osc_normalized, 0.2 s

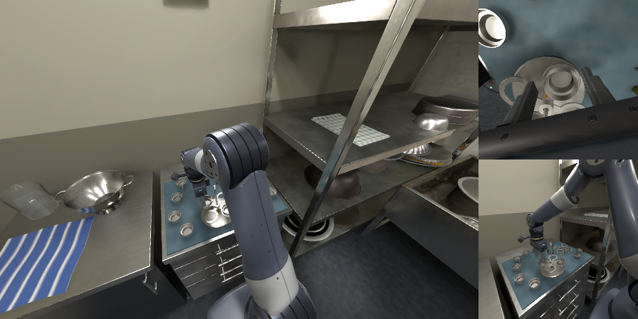R 512 102 99, -1 0 -100, 100 0 -1, 63. Base. Camera 21 121 671, 73 -30 -61, -38 -93 0

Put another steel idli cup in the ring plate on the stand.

[-0.060, 0.221, -0.002, 0.000, 0.000, 0.000, -0.18, 0.000, 0.000, 0.000]
